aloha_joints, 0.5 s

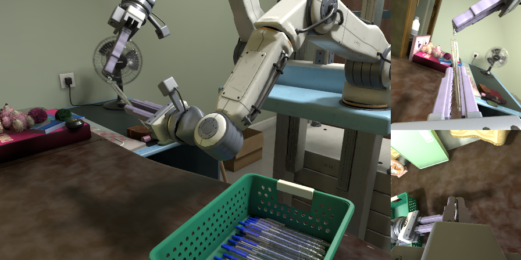R joints 2 15 102 29 26 -7, 828 -154 290, 63 19 -75, -16 -92 -37, 4. L joints -5 60 79 97 87 66, 804 -106 209, 3 -100 4, -90 -1 44, 10. Torso joints 611. Camera 1161 473 387, -64 -69 -33, -73 69 -2
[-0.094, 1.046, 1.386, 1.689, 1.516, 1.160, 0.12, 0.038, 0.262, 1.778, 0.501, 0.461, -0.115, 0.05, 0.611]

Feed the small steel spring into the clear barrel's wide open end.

[-0.094, 1.046, 1.386, 1.689, 1.516, 1.161, 0.08, 0.032, 0.271, 1.792, 0.518, 0.438, -0.131, 0.00, 0.611]
